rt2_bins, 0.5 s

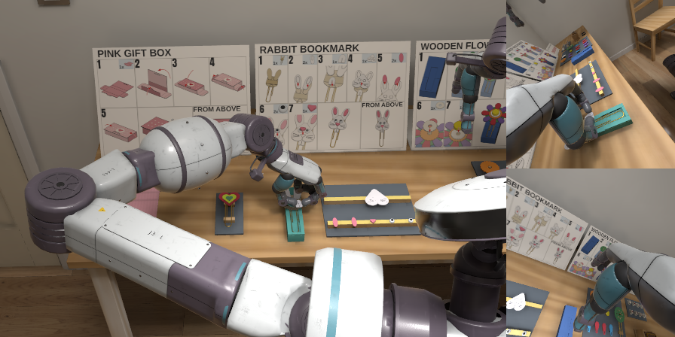R 705 -51 292, 0 0 -100, 100 0 0, 119, tips 21 -14 152, 30 130 154, 6 130 155. L 579 291 45, 0 0 -100, -29 96 0, 1, tips 24 -42 133, 27 -72 136, 9 -55 82. Base. Camera -373 231 1049, 72 13 -68, 17 -99 -1

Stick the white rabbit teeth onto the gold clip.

0 128 128 128 128 128 128 0 128 128 128 128 128 128 128 128 128 126 133 122 128 128 128 255 128 128 128 128 128 128 128 128 128 128 128 128
